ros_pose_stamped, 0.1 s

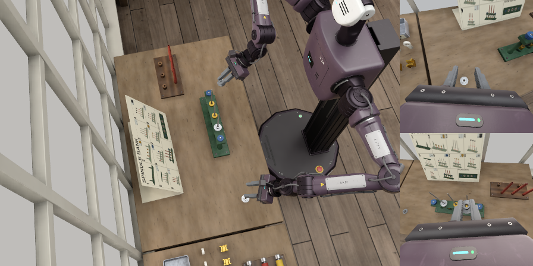R 500 -72 303, 70 12 -71, 18 -98 0, 15. L 490 384 147, 64 -29 -71, -40 -91 0, 39. Base. Camera 744 768 1744, -6 -39 -92, -98 21 -2
right_pose: {position: {x: 0.4999, y: -0.0720, z: 0.3025}, orientation: {x: -0.920, y: -0.082, z: -0.381, w: 0.033}}
right_gripper: {position: 0.0155}
left_pose: {position: {x: 0.4902, y: 0.3842, z: 0.1468}, orientation: {x: 0.905, y: -0.191, z: 0.372, w: 0.079}}
left_gripper: {position: 0.0394}
base: {forward: 0.0000, left: 0.0000, turn_left: 0.000}

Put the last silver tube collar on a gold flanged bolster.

right_pose: {position: {x: 0.4987, y: -0.0728, z: 0.2912}, orientation: {x: -0.920, y: -0.082, z: -0.382, w: 0.033}}
right_gripper: {position: 0.0000}
left_pose: {position: {x: 0.4896, y: 0.3845, z: 0.1034}, orientation: {x: 0.905, y: -0.191, z: 0.373, w: 0.079}}
base: {forward: 0.0002, left: 0.0000, turn_left: 0.000}
